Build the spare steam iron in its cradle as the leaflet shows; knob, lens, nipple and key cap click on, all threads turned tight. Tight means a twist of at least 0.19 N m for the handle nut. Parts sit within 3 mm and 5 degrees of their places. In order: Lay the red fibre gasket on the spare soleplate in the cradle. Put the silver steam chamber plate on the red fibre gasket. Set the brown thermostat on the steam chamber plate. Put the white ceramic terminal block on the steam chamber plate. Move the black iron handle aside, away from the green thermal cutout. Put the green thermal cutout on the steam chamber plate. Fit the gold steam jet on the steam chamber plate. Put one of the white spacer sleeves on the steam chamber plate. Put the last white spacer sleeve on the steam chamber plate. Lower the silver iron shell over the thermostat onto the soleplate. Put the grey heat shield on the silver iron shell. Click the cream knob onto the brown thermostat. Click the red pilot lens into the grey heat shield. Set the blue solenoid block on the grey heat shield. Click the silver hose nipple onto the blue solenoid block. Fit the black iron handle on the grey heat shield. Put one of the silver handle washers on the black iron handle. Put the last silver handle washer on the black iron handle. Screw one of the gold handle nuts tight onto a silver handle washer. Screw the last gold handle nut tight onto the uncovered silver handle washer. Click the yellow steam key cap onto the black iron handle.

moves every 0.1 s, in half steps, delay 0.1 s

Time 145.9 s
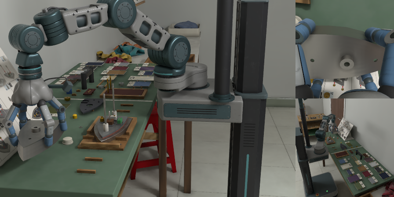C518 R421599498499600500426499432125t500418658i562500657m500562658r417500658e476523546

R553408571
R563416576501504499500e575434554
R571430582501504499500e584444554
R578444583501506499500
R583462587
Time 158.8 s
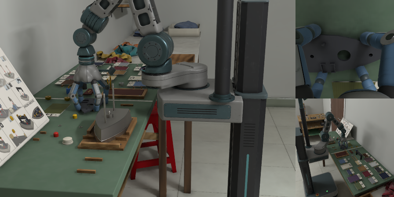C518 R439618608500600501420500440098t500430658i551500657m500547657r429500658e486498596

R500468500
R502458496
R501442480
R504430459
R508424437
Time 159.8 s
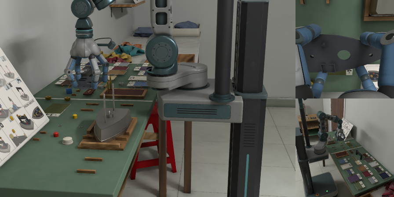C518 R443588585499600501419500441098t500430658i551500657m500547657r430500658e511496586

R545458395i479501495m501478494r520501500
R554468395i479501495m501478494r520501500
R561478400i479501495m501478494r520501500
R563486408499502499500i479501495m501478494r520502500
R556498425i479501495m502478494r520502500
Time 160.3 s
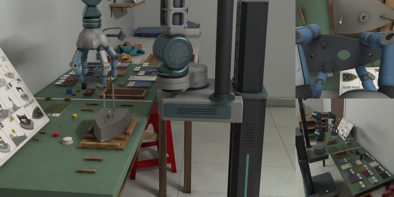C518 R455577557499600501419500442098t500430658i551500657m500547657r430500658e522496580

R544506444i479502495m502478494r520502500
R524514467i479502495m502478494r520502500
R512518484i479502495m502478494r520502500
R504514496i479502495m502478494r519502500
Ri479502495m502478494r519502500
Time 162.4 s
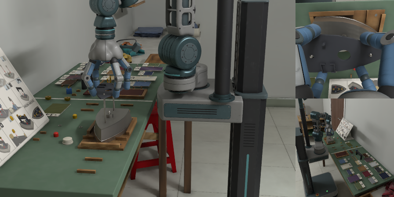C518 R465585544498600500418499442098t500430658i551500657m500547657r429500658e525496578

R500506500i479503495m503479494r519503500
R501508501i479503495m503478494r519503500
R500508503i478503495m503478494r519503500
R500500500i478503495m503479494r519503500
R500498500i479503495m503479494r519503500
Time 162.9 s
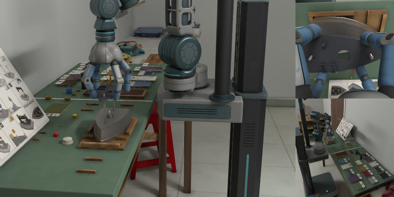C518 R465586544498600501418499442098t500430658i551500657m500547657r429500658e525495578

Ri479503495m503479494r519503500
Ri478503495m503478494r518503500
Ri478503495m503478494r518503500
Ri478503495m503479494r518503500
Ri479503495m503479494r518503500
R499498501i478503495m503479494r518503500
R500496500i478503495m503478494r518503500
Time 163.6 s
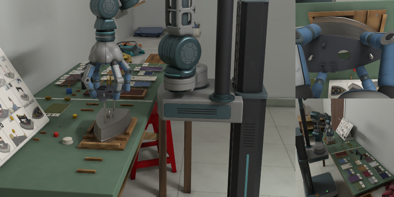C518 R465586544498600500418499442098t500430658i551500657m500547657r429500658e525496578

R500494500i478503495m503478494r518504500
R500496503t501512500i478503495m503479494r518504500
R501500504i478503495m503479494r518504500
R501504501i478503495m503479494r518504500
R500506500i479503495m503479494r518504500
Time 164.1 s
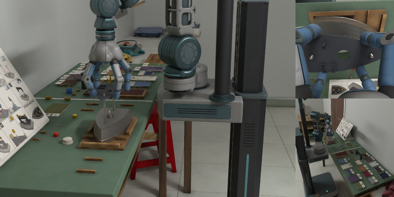C518 R465585544498600500418499442098t500430657i551500657m500547657r429500658e525496578

R500508500i478503495m503478494r518504500
Ri478503495m503478494r518504500
Ri478504495m503478494r518504500
Ri479504495m503479494r518504500
Ri479504495m504479494r517504500
Ri478504495m504478494r517504500
R501510501i478504495m504478494r517504500
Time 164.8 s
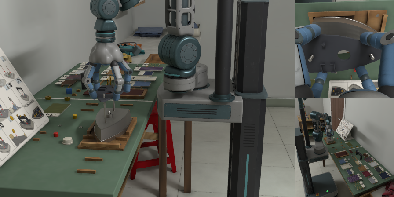C518 R465587544498600500418499442098t500430657i551500657m500547657r429500658e525496578

R501526501i478504495m504479494r517504500
R500544500i479504495m504479494r517504500
R500556500i478504495m504479494r517504500
R500556500i478504495m504478494r517504500
R500546500i478504495m504478494r517504500
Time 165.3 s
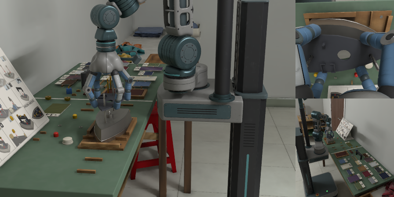C518 R465595544499600500418499442098t500430657i551500657m500547657r429500658e521496576

R501532501i478504495m504479494r517504500
R501522501i478504495m504479494r517504500
R500512500i478504495m504479494r517504500
R500506500i478504495m504479494r517504500
Ri479504495m504478494r517504500
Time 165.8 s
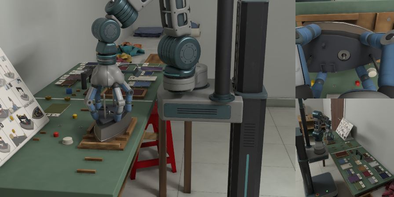C518 R466604544499600500418499442098t500430657i551500657m500547657r429500658e517496573

Ri479504495m504479494r517504500
Rt501511501i480503496m503480495r516504501
Rt500505500i491502498m502490498r508502500
Rt500499500i501500500m500501500r499500500
Rt500498500i502500500m500502500r498500500
Rt500496500i504500500m500504500r496500500
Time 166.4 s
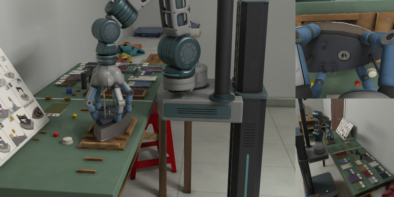C518 R466604544499600500418499442101t500428657i553500657m500548657r428500658e517496573

Rt500489500i519500500m500519500r488500500
Rt500485500i529500499m500534499r483500499
Rt500492500i522500500m500527500r490500500
Rt500502500i511500499m500514499r500500499
R500494500t500507500i502500500r507500500
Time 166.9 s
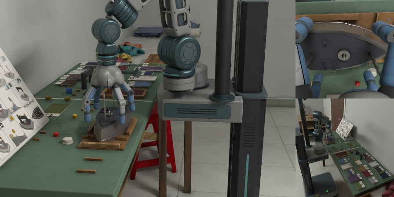C518 R466604544498600500418499442144t500415657i578500657m500578658r413500658e517496573

R500488500r508500500
R500482500
R501482501
R500486500
hold
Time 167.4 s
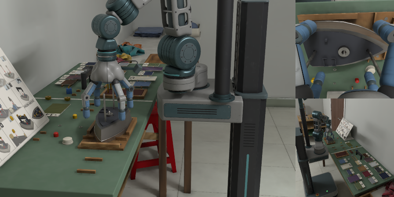C518 R466600544498600500418499442138t500421657i579500657m500578657r421500658e519496574

hold
R499498501t500501500i499500500m500498500
R493488495t500512500i488500500m500487500r511500500
R484476488t500512500
R467470476t500512500i488500500m500487500r511500500
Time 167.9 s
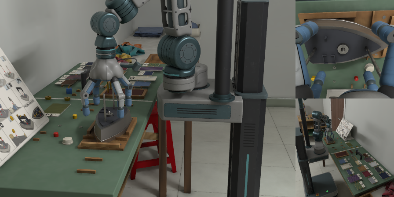C518 R465598543498600500418499442125t500428658i573500658m500572657r426500658e519496575

R451470463t500512500i488500500m500488500r511500500
R430482452500502497500t500512500i488500500m500487500r511500500
R416496449t500512500i488500500m500488500r511500500
R412514453499502499500t500512500i488500500m500488500r511500500
R419530460t500512500i488500500m500488500r512500500
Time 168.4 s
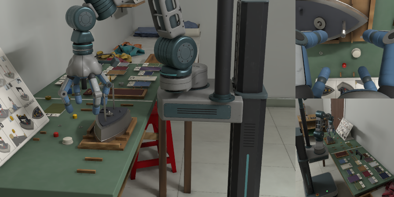C518 R448594532500600501418501443088t500446658i556500658m500554657r442500658e505498568

R435540472499502501500t500512500i488500500m500488500r512500500
R451544482499502501500t500512500i488500500m500488500r512500500
R474538492t500512500i488500500m500488500r513500500
R489530497t500512500i488500500m500488500r513500500
R497516500t500505500i488500500m500489500r513500500
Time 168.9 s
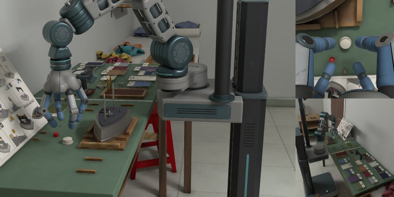C518 R434604527501600501417501445052t500466658i538500658m500536657r460500658e489505561

Rt500506500i495500500m500495500r508500500
Ri494500500m500496500r506500500
Rt500504499i495500498m500495498r505500498
R500502500t500501500i497500500m500498500r503500500
R500514500
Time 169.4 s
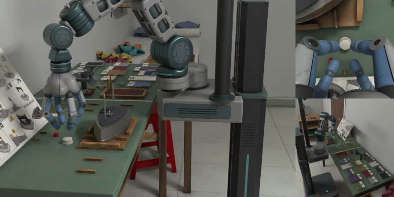C518 R434605526500600500417500444034t500474657i527500657m500527657r472500657e488506561

R501526499
R501536499499502501500
R503540500
R501536501
R500528500
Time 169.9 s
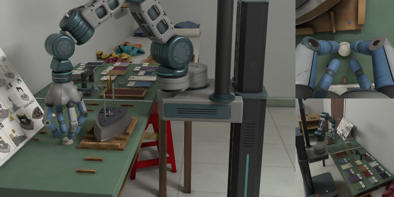C518 R435613526500600500416500445035t500473658i527500658m500527657r473500658e486508559

R500520500
R500516500
Re500506494
hold
hold
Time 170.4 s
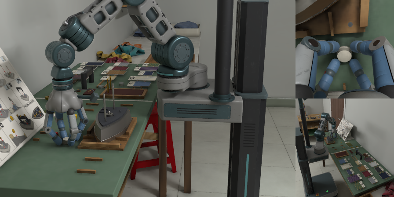C518 R435617526500600500416499445035t500473658i527500658m500527657r473500658e484510558

hold
Rt500506500i495500500m500495500r506500500
hold
Rt500506500i495500500m500495500r506500500
Rt500506500i494500500m500495500r506500500
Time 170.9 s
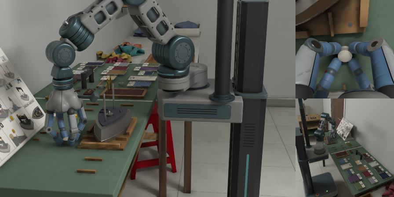C518 R435617526499600500416499445026t500478658i523500658m500523658r477500658e484510558

Rt500501500i494500500m500499500r501500500
Rt500504498i494500498m500494498r507500497
Rt500509495i487500493m500486493r515500492
Rt500511494i485500491m500483492r518500491
Rm500484492r516500492
R500488503
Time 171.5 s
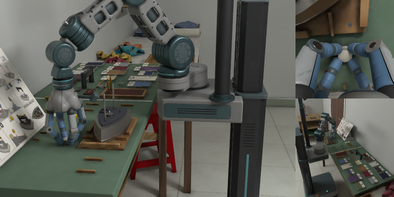C518 R435617526499600500416499445022t500480657i521500657m500522658r480500658e484510558

R500474503t500509496i486500493
R501456501
R504442504
R515426519500498500500
R528416537501496499500t500511495i484500492m500483491r518500491
